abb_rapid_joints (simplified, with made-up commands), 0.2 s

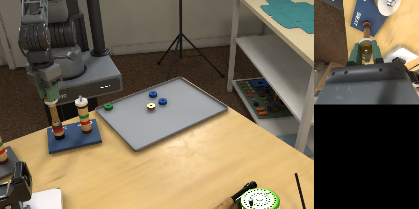R joints 15 7 120 0 53 42, 412 -91 181, 0 0 -100, 83 55 0, 27. Torso joints 412. Base. Camera 1396 -93 729, -79 28 -55, 36 93 -4
MoveAbsJ [14.6,6.9,120.3,0.2,52.8,41.6], v10, fine, tool0;
g_MoveTo 27.2;
Set_torso [412.4];
Set_base [0.0,0.0,0.0];

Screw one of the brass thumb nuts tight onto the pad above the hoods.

MoveAbsJ [14.7,6.9,120.2,0.1,52.8,68.5], v10, fine, tool0;
g_MoveTo 21.4;
